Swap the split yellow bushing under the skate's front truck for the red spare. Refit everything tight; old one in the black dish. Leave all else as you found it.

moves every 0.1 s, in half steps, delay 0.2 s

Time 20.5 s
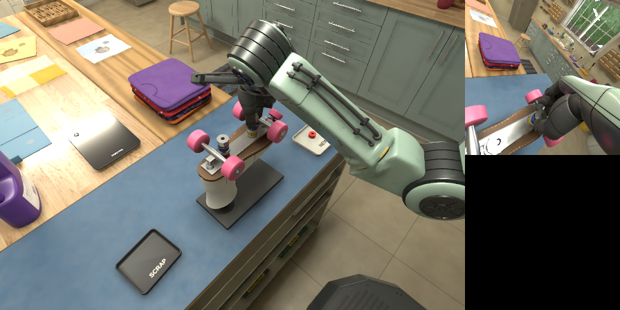C550 R506615374500600500510500600017t520537648i531573649m508574649r487548575e578598316

R501498502500420500500t503526490i498488496m500489495r500501497
R501498502501420502500t503530488i498486495m499487494r500501497
R501498502500422503500t503530488i498485495r500501497
R500498503498422501500t503529489i498486495r500501497
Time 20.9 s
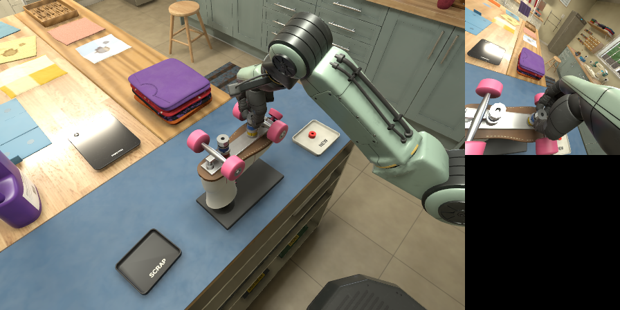C550 R506615374501600500461501592016t520538648i531573649m508574648r487549571e586602316

R498498501500422500500t503527490m500489495r500501498
R498498501501422502500t503525491i497487496m501490496r500502498
R498500501498422501500t502522492i497489496m501492497
R498500501498422501500t502521493
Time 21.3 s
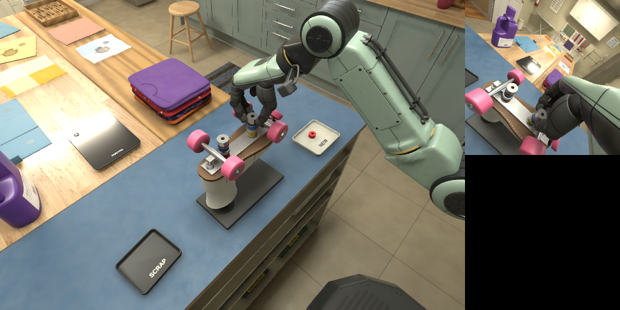C550 R507615375501600500416501554015t519539647i531573649m507572648r486550568e592603319

R498500501498420501500t502519494i498490497m500493497
R497500500498420501500t502518494i498491497
R499500498499420498500t502518494m500494497
R499500498499420498500t502517495m500494498
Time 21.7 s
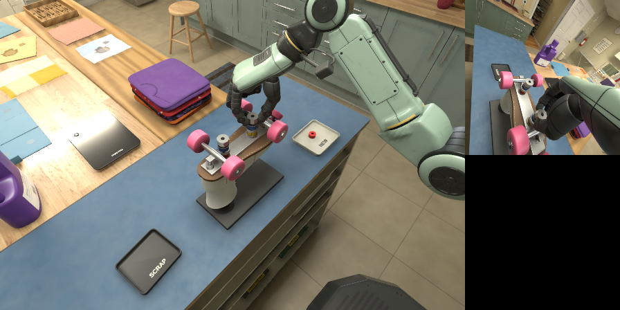C550 R506615375500600501401500489016t519538648i531573649m508573648r486552567e589599330

R499500498497430500500t501508498i499496499m500497499
R499500498499446498500t500499500i501500500m500499500
R499500498500468500500i500501500m500501500
R502500499500488500500
